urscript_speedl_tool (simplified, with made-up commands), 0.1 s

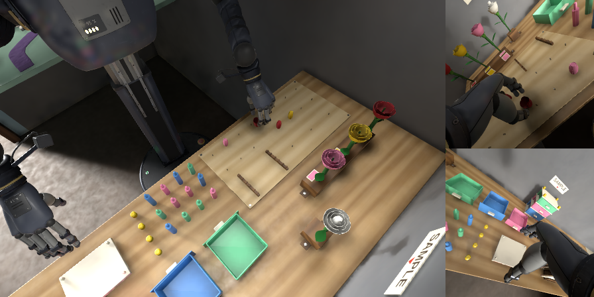R -418 528 138, 0 100 0, 54 0 -84, 96, tips 15 -12 123, 21 106 124, 4 106 125, -13 107 122, -28 104 102. L 59 692 544, 0 100 0, -49 0 87, 38, tips 14 -20 125, 24 -73 126, 6 -73 125, -10 -40 66, -22 -39 59. Base. Camera 742, -8 85 52, 100 10 0

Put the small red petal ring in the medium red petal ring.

right: speedl(in_tool([0.000, 0.000, 0.000, 0.00, 0.00, 0.00]), a=5)
right: rq_move(0)
right: set_thumb([0.000, 0.000, 0.000])
right: set_index([0.000, 0.000, 0.000])
right: set_middle([0.000, 0.000, 0.000])
right: set_ring([0.000, 0.000, 0.000])
right: set_little([0.000, 0.000, 0.000])
left: speedl(in_tool([-0.001, -0.001, 0.052, 0.00, 0.00, 0.00]), a=5)
left: rq_move(154)
left: set_thumb([0.000, 0.000, 0.000])
left: set_index([0.000, 0.000, 0.000])
left: set_middle([0.000, 0.000, 0.000])
left: set_ring([0.000, 0.000, 0.000])
left: set_little([0.000, 0.000, 0.000])
set_base([0.000, 0.000, 0.00])
